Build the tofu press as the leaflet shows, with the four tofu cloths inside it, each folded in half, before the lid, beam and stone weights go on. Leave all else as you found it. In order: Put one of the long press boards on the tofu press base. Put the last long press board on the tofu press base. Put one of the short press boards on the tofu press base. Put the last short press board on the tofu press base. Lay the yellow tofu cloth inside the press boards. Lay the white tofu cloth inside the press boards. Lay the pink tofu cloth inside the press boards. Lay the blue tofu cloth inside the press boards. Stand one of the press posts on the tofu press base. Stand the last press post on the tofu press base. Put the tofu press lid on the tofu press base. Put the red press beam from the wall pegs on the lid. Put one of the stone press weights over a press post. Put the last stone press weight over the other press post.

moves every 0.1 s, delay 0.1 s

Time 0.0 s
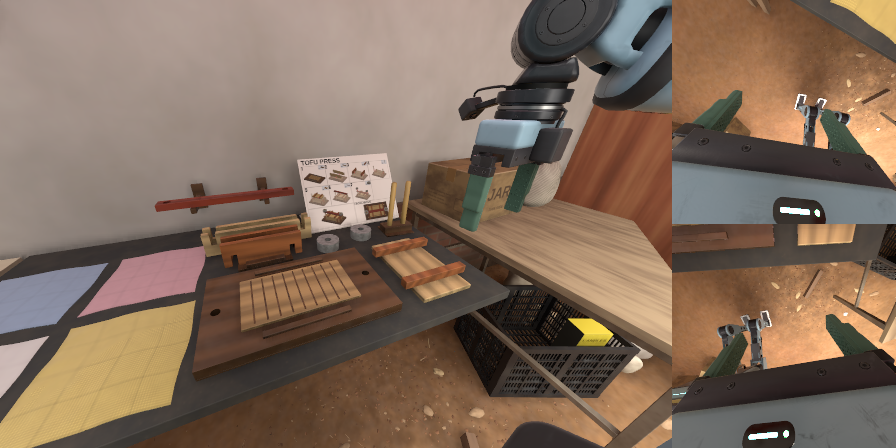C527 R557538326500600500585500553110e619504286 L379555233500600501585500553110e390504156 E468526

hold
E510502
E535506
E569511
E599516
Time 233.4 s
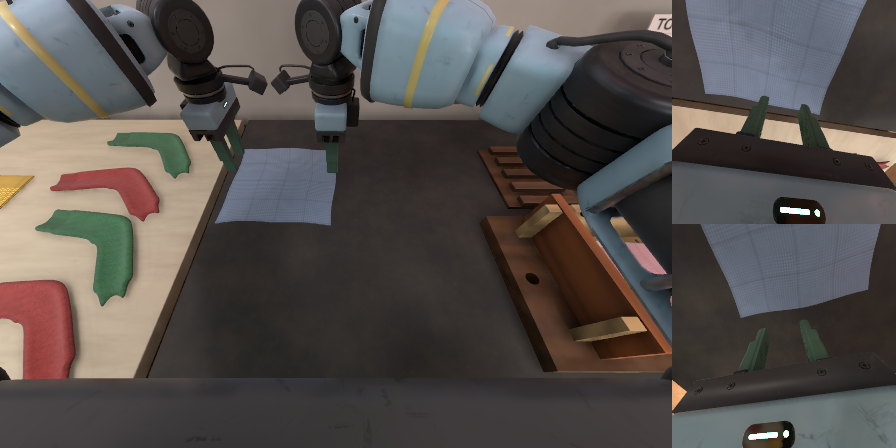C555 R497581344500600498503502600044e559529297 L447581346501600499497499400042e398532286 E500555

R491518512 L491517511
R494518508 L495518507e501505501
R496520506 L497520506
R497521505 L497521505
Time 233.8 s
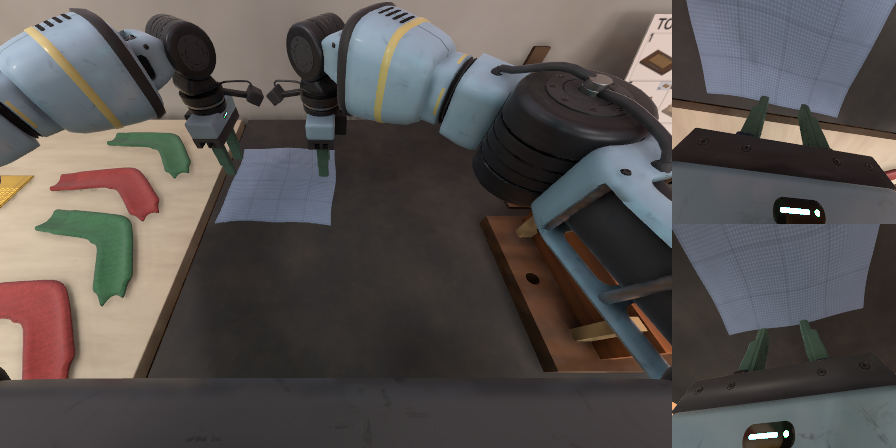C555 R493589348500600498502502600044e549534296 L443589351501600500497500400042e399535287 E500555

R497521504e492508499 L497521504
R497518503 L498517503
R499512503 L499513502
R500507501 L499507501
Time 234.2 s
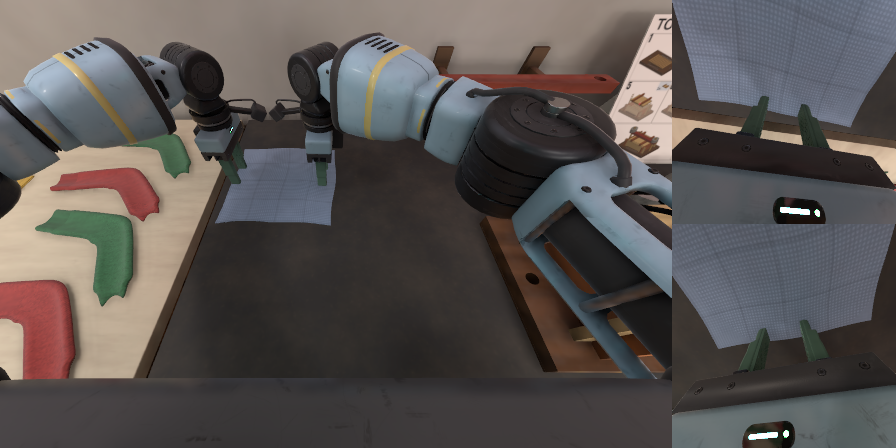C555 R492598350500600498503502600044e546538295 L442597352501600500497500400042e400539288 E500555

L500502501
L500500500
hold
R500500500
R500503501 L500503500
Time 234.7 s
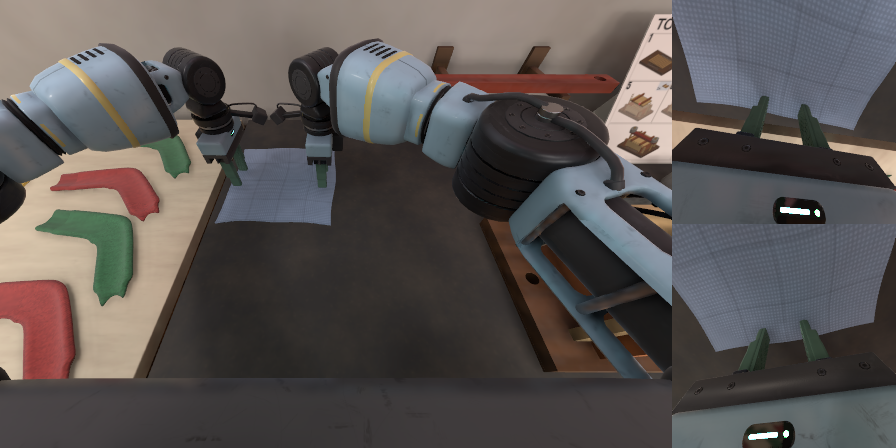C555 R492599350500600499503501600044e545539295 L442598353501600500496500400042e400540288 E500555

R500506501 L499506501
R499508501 L499507501
R500508501 L500507501
R500508501 L500507501
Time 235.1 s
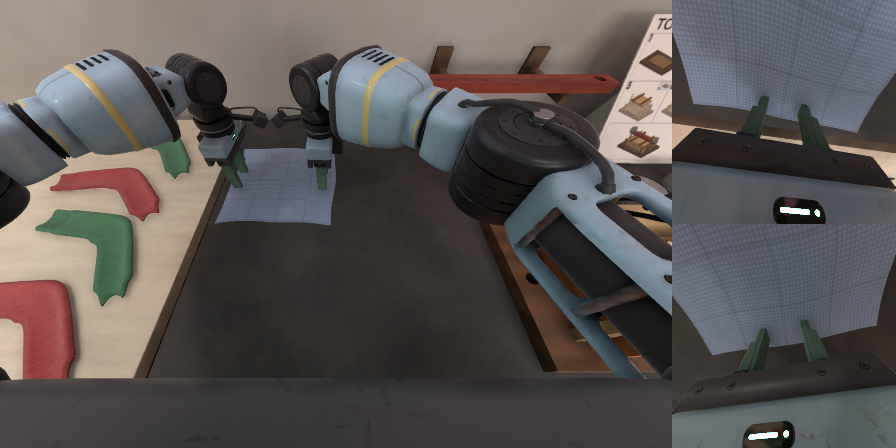C555 R491601350500600499502501600044e545541295 L442601353501600500496500400042e400541288 E500555

R500507501 L500506501
R500505500 L500505500500500500503
L500505501500500500503
L500505501
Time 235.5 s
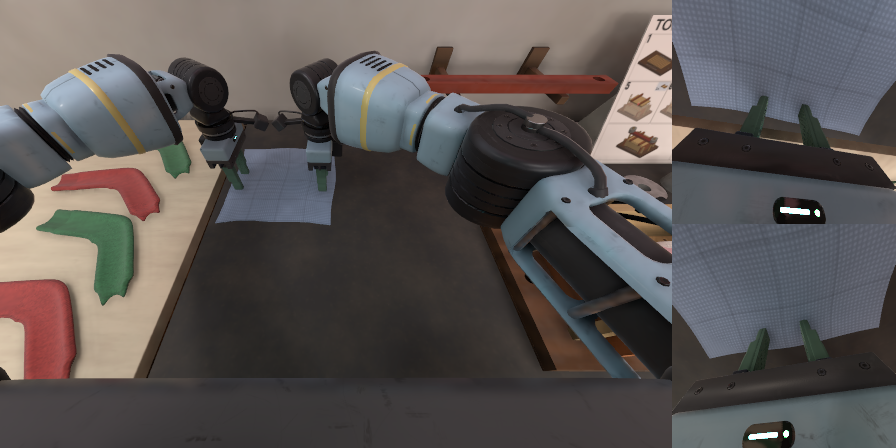C555 R491603351500600499503501600044e544542295 L442602353500600500497500400044e400542288 E500555

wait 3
R500505500499500500493 L500505501499500499492
hold
hold
R500505499499500500497
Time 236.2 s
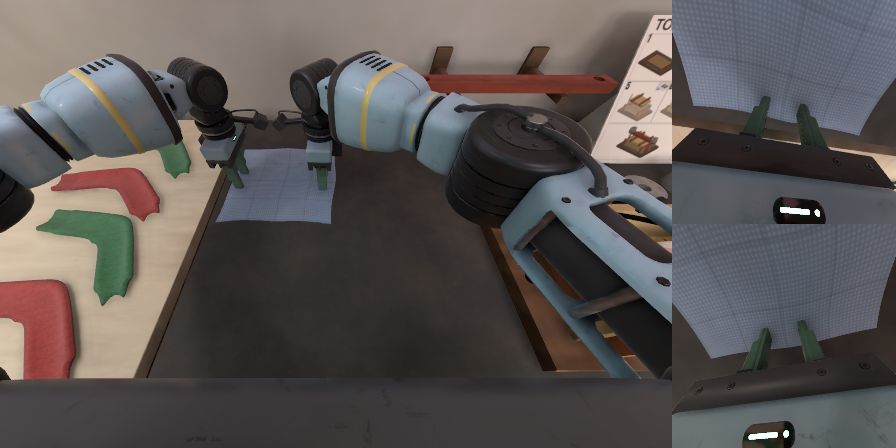C555 R492603351500600499503501600038e544542295 L442602354501600501497501400037e400542288 E500555

hold
hold
R500505499499500500493 L500505499499500500492
hold
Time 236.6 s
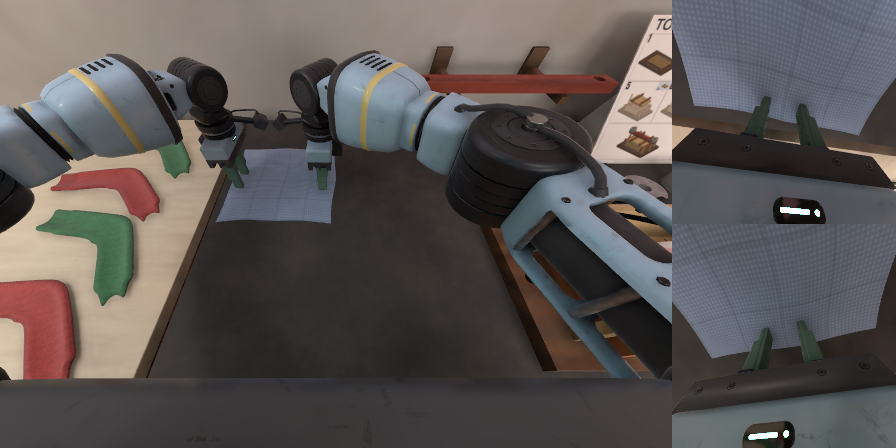C555 R492603351500600499503501600036e544542295 L442602354501600501497501400037e400542288 E500555

hold
hold
R500505499499500500490 L500505499499500500490
hold
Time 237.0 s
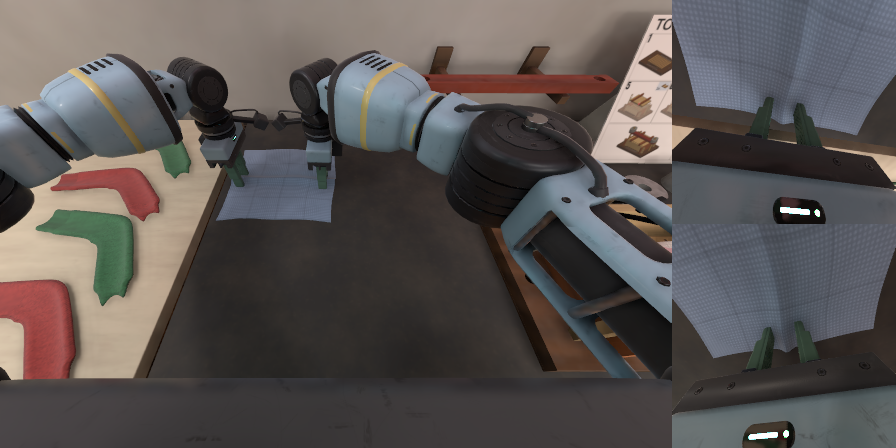C555 R491603351500600499503501600030e544542295 L442602354501600501497501400030e400542288 E500555

hold
hold
R500505499499500500492 L500505499499500500493
hold
L500505499499500500497
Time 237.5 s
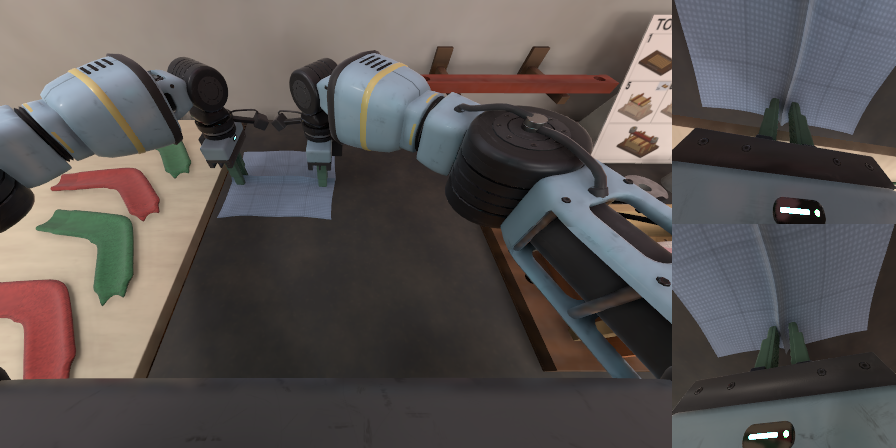C555 R491603351500600499503501600014e544542295 L442602354501600501497501400015e400542288 E500555

hold
R500505499499500500493 L500505499499500500494
R500505499499500500493 L500505499499500500494
hold
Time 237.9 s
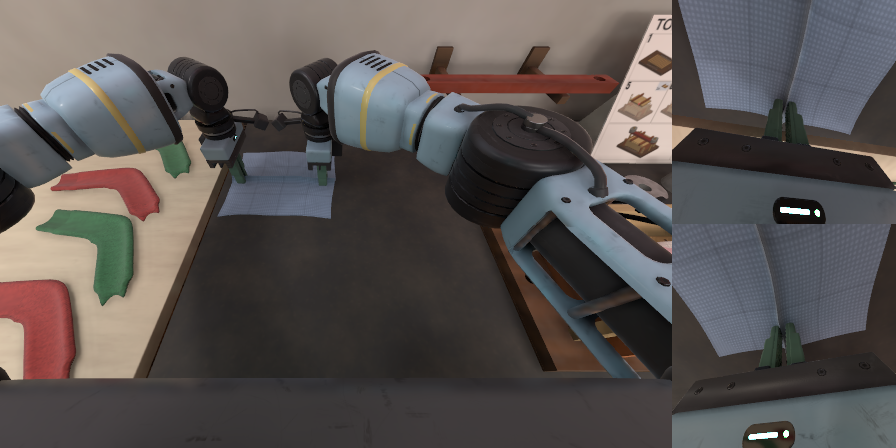C555 R491603351500600499503501600006e544542295 L442602354501600501497501400005e400542288 E500555

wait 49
R500501500 L500502499
R500498500 L500499499
R500495500500500500495 L500496499500500500495
R500492500 L500493499
R500492499 L500491500
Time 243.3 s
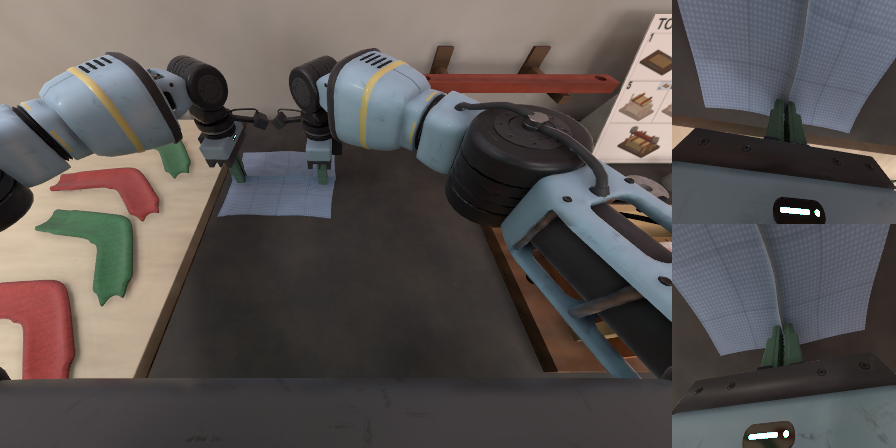C555 R492602351500600499503501600004e544541295 L442601353501600500497500400003e400542288 E500555

R500492500 L499492500
R500490500 L500490500
R500486499 L500487499
R501482499 L500483499
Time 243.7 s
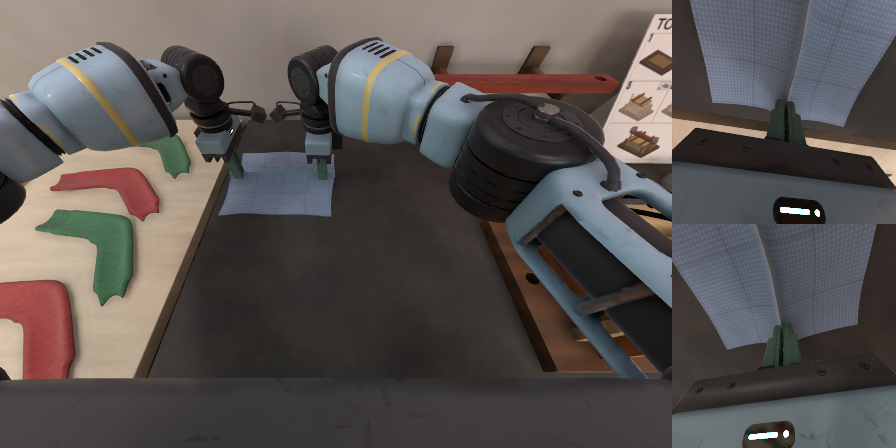C555 R491598351500600499503501600003e544539295 L442597353501600500497500400002e400540288 E500555

R501480499 L500480499e500487500
R500478498 L500478499
R500478498 L501478498
R501478499 L500479498
